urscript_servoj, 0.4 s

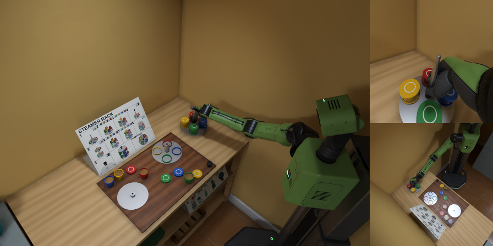R joints 29 43 55 -64 93, 545 -650 90, 40 -9 -91, -17 -99 3, 16, tips 15 31 125, 23 61 125, 6 63 126, -10 43 55. Torso joints 719. Base. Camera 509 647 1259, 5 -72 -69, -99 -11 4
servoj([0.5037, 0.7422, 0.9545, -1.1099, 1.6254])
rq_move(212)
set_thumb([0.015, 0.031, 0.125])
set_index([0.023, 0.061, 0.125])
set_middle([0.006, 0.063, 0.126])
set_ring([-0.010, 0.043, 0.055])
set_torso([0.719])
set_base([0.000, 0.000, 0.0000])

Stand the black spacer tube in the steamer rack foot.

servoj([0.5005, 0.7370, 0.9327, -1.0758, 1.6221])
rq_move(202)
set_thumb([0.015, 0.029, 0.125])
set_index([0.023, 0.064, 0.125])
set_middle([0.006, 0.066, 0.126])
